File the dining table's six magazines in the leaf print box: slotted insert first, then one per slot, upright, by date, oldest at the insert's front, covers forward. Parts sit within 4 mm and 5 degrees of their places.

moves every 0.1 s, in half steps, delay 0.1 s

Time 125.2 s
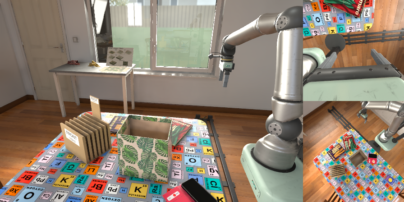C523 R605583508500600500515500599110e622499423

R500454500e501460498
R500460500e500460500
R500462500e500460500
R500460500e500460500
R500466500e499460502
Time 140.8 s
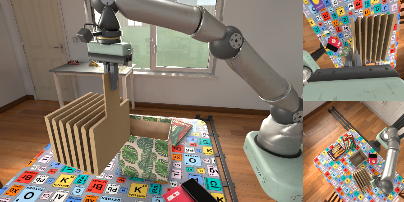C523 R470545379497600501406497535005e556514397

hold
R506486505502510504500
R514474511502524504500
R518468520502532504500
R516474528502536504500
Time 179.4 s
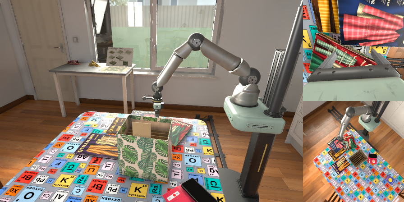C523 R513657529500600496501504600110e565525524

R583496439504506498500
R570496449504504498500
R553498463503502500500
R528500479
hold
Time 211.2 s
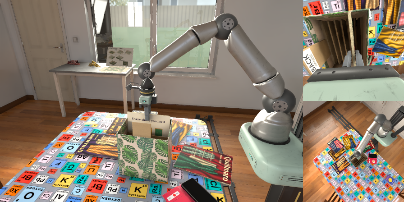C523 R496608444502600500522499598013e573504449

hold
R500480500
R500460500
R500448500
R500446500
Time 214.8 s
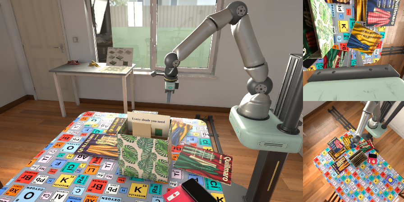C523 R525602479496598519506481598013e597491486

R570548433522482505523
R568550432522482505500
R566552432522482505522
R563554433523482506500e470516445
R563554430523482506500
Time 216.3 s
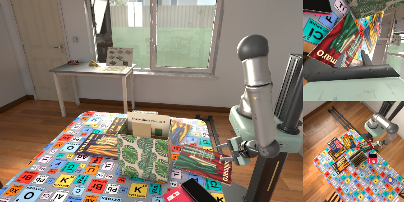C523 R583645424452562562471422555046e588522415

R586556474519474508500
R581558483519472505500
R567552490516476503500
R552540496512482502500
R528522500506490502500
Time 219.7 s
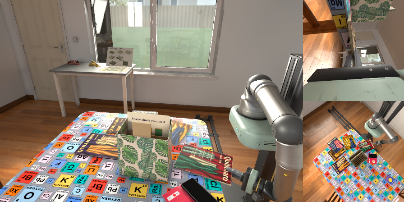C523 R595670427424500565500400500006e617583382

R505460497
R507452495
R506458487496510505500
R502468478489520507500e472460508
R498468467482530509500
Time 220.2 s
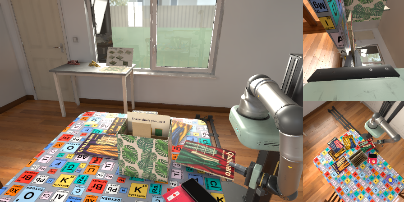C523 R596660425426502567500400502006e616572382

R499460460480536509500
R494450457478540508500
R484442456477542507500
R470434458476544504500
R460426460476542501500
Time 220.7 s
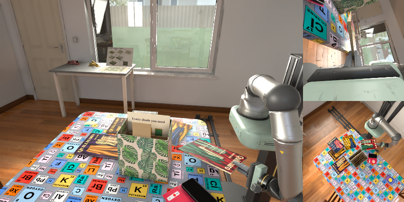C523 R595648414454515588510403522006e604554389

R451420468476540501500e448416561
R447414477476536498500e452416569
R443410487477532497500
R444408496477530497500
R445408504478526495500
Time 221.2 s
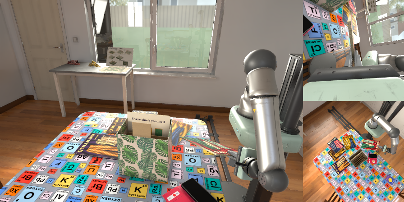C523 R581626406490540591519411541006e590530407

R447406511477524494500
R455404517475522495500
R459402521474522494500
R467400522472520493500e513434585
R471398523471518494500e521440585
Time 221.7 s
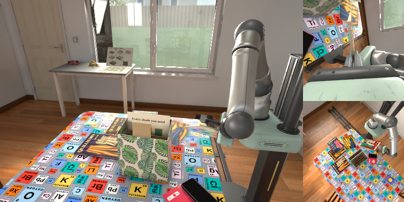C523 R568599409515563577526423558006e589508430

R475396521468516495500
R479394519464516494500
R480394515459514493500
R477394509455510495500
R468396507454506496500
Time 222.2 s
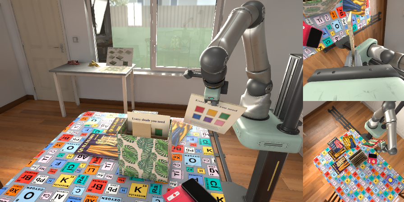C523 R561570415530584545533446578006e599492453

R457398509452504499500
R441406512453500503500
R431414518457498506500
R419426527462496508500
R411438536467494509500
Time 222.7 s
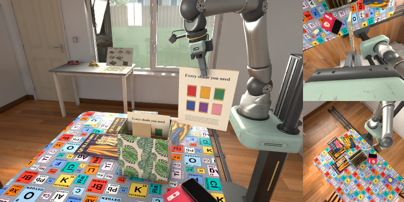C523 R550545417531595506535483592006e606487465

R408454546473494511500
R406468555478494511500
R408484565486492511500
R408500572493492512500
R412504573496494512500
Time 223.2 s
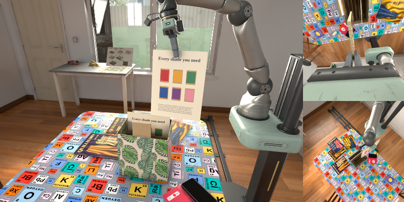C523 R522531432521596480528514595006e594492471

R416506571496494512500
R428506560495496509500
R446504547498496506500
R473502524499498504500
R492500506
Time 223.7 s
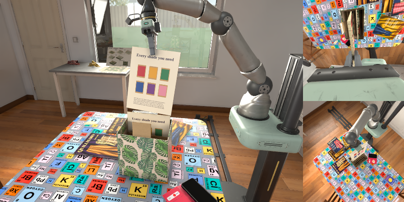C523 R500533449513596477521520596006e578502476

hold
hold
R497526487504500498500
R495552478508500496500
R493560474508500496500
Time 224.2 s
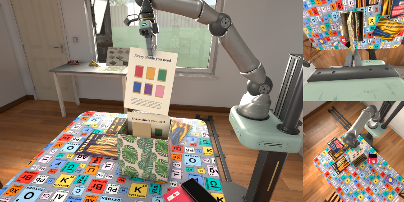C523 R499535449513597478521519596006e578503476

R496554479507500498500
R503540487506500499500
R506530489504500498500
R506524489504500498500
R503526490
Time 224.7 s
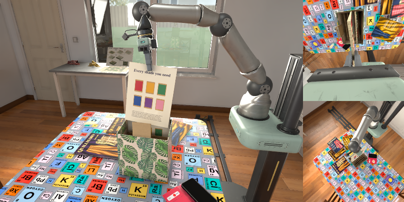C523 R499549444515598485522512597006e578503473

R494532492501500496500
R484538495502500491500
R477544494503498490500
R478546492505498491500
R482544493502500494500
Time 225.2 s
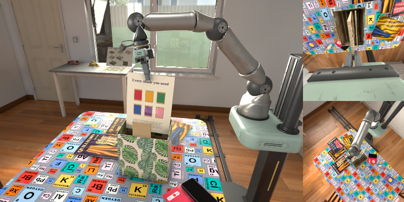C523 R496559442521597488521508597006e572509471

R489546494501500496500
R495556493504500495500
R496570489505500497500
R496580489504500498500
R498584493504500498500e484520500
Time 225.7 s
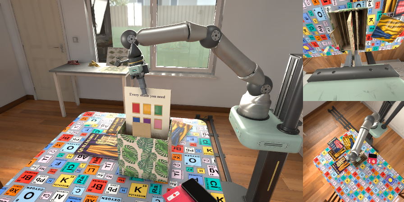C523 R493575440525596491522503598006e566516468

R499586494e482520503
R498586496e484520500
R501578498500500500500e486520499
R501566498503500500500e487522500
R500548500e488518498
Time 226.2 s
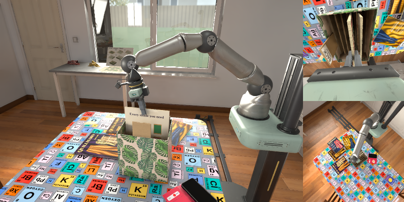C523 R492599438526596493522501598006e561521468

R500530500
R500514500
R500504500500500500510
R500502500500500500507
hold
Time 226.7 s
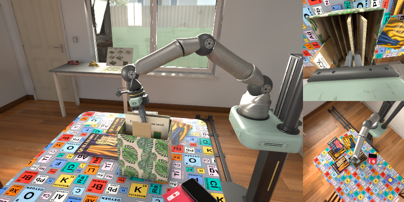C523 R492607438526596494522500598011e560524468

hold
hold
hold
R497472500
R495444503
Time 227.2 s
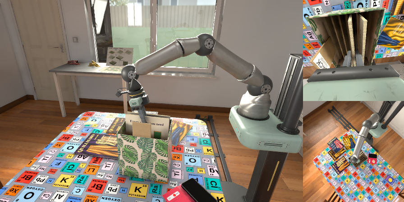C523 R492607438526596494522500598013e560524468

R494426513
R499424530497498500500
R512444564496496502500
R527472597497494503500
R531492611497494503500
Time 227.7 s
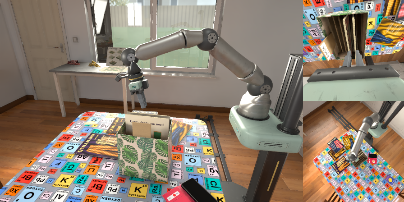C523 R493590446525597493520502598013e564517472

R534502610497494503533
R534514610498494506500
R534528607498494506540
R530544602501494506540
R528558595502494507540
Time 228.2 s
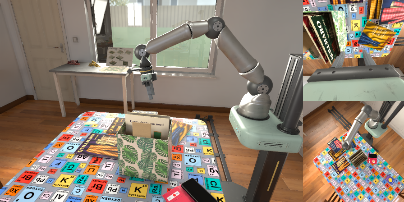C523 R501591474521597492515505599057e575506487

R526568588502496507524
R525580583502496507500e503508544
R520590573502496510500
R520592568502498510500
R519596562504498508500
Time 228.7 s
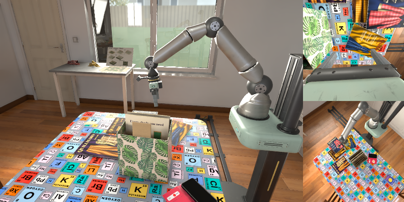C523 R509613501514599494509504599109e577507498

R516600560504498508500
R514600558504498508500
R514600558502498510500
R518596561502498510500
R518590561504498508500
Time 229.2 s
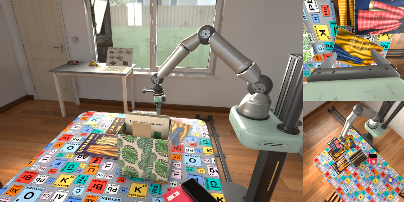C523 R514641518506600497507502600109e572517508

R515574554502496507500
R513554544502498507500
R508528525
hold
hold
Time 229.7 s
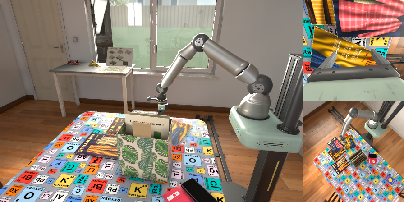C523 R518659531500600499505501600109e569527517

R500500500
R500506500
R500530500
R500552500
R500554500
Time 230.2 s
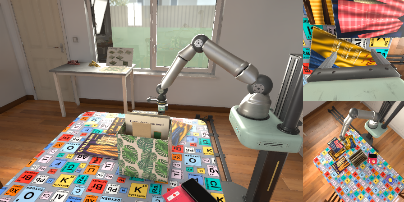C523 R518662531500600499505501600109e568529518

R506540499500502500500
R528520500500508500500
R552506499500516500500
R571506496501518498500
R573506493501516498500
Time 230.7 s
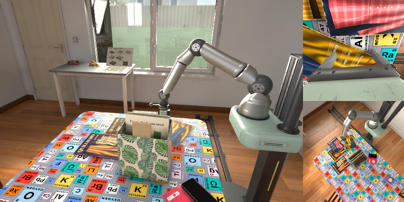C523 R523670531500600498511502599110e567533519

R574506491501514498500
R576506492503512497500
R576506492503512497500
R576506490503512497500
R576506490503512497500
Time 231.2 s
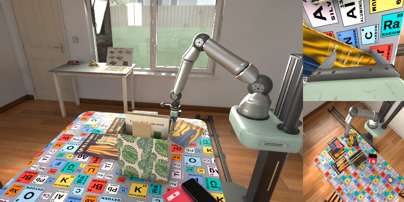C523 R542670528499600498524502597110e571526520

R576506490503512497500
R574506491503512497500
R574506491503512497500
R570506490503510497500
R562506491503508497500
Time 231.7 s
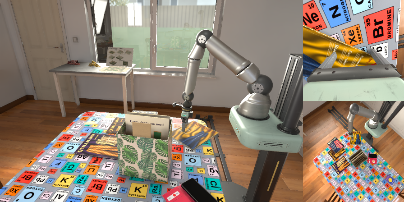C523 R561670526499600498536502593110e576522521

R538506495
hold
R506506499503500497500
hold
R504502501
R504478501
